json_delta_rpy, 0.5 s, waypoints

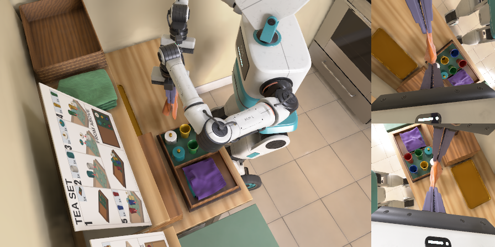R 401 -2 258, 8 36 -93, 98 -22 0, 3. L 426 113 255, 0 0 -100, -98 21 0, 3. Base. Camera 440 774 1230, -6 -49 -87, -100 7 3

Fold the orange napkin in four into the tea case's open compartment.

{"right": {"position": {"x": -0.3, "y": 0.2, "z": 0.2}, "rotation": {"roll": 0.1, "pitch": 0.0, "yaw": 0.5}}, "left": {"position": {"x": -0.6, "y": 1.7, "z": 0.0}, "rotation": {"roll": 0.0, "pitch": 0.0, "yaw": 0.5}, "grip": 0.04}, "base": {"forward": 0.0, "left": 0.0, "turn_left": 9.9}}
